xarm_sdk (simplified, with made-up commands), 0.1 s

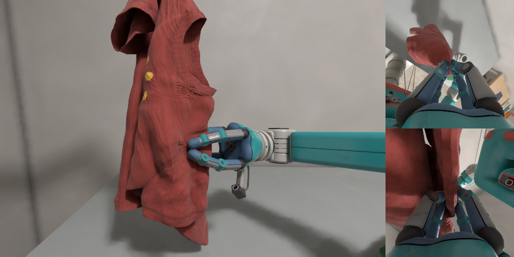R 431 15 250, -56 82 11, -53 -45 72, 0, tips 0 -4 123, 10 0 126, 0 9 127, -6 0 124. L 465 70 514, 38 -15 -91, 92 17 36, 1, tips 0 6 124, 7 0 128, 0 -8 125, -9 0 125. Base. Head 3 8. Camera 169 5 317, 99 5 -14, 5 -100 0
right.set_servo_cartesian([431.1, 15.3, 250.0, 81.6, 43.5, -151.8])
right.set_gripper_position(0)
right.move_thumb(0.0, -4.2, 123.3)
right.move_index(9.8, 0.0, 125.9)
right.move_middle(0.0, 8.6, 127.3)
right.move_ring(-5.7, 0.0, 124.4)
left.set_servo_cartesian([465.0, 70.3, 514.3, 158.5, 11.7, 96.1])
left.set_gripper_position(5)
left.move_thumb(0.0, 6.1, 124.2)
left.move_index(6.8, 0.0, 128.0)
left.move_middle(0.0, -8.1, 124.8)
left.move_ring(-8.9, 0.0, 125.2)
base.move(0.0, 0.0, 0.0)
head.move(3.0, 8.0)

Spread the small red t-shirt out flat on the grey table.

right.set_servo_cartesian([434.8, 6.6, 253.9, 86.8, 43.3, -149.7])
right.move_thumb(0.0, 24.5, 99.7)
right.move_index(-32.9, 0.0, 84.8)
right.move_middle(0.0, -36.5, 83.0)
right.move_ring(33.1, 0.0, 85.5)
left.set_servo_cartesian([468.0, 75.4, 514.8, 159.1, 12.1, 97.7])
left.set_gripper_position(0)
left.move_thumb(0.0, -24.2, 98.9)
left.move_index(-41.5, 0.0, 83.7)
left.move_middle(0.0, 31.5, 86.1)
left.move_ring(31.5, 0.0, 85.3)
base.move(-0.1, 0.0, 0.0)
head.move(3.0, 8.2)
